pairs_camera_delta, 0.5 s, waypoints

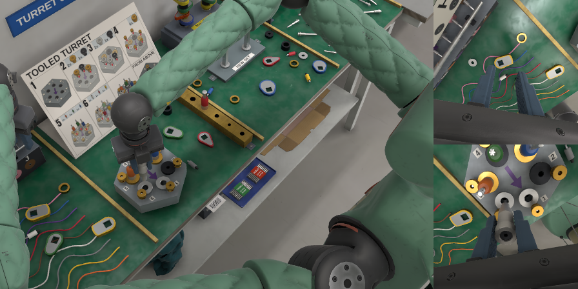R -184 54 1237, -2 58 82, 92 -31 24, 23. L -460 -6 1180, -2 58 82, 97 19 -12, 29. Base. Camera 1198, 2 -58 -82

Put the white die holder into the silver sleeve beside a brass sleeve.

R: position x=-1 y=+17 z=+18 rotation rx=-0.1 ry=-0.1 rz=-0.4 grip=-23 | L: position x=+1 y=+0 z=+0 | base forward=+0 left=+0 turn_left=+0.0
